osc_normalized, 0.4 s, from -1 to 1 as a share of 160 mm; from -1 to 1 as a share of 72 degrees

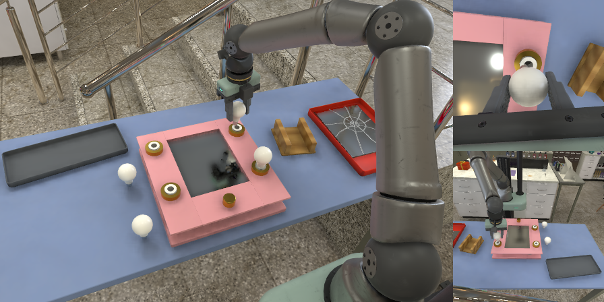R 598 20 1001, -1 -9 -100, 17 -98 9, 45. Base. Camera -72 414 1626, 62 -34 -71, -41 -91 8

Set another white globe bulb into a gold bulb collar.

[0.003, -0.033, -0.126, -0.030, 0.002, 0.049, 0.22, 0.000, 0.000, 0.000]
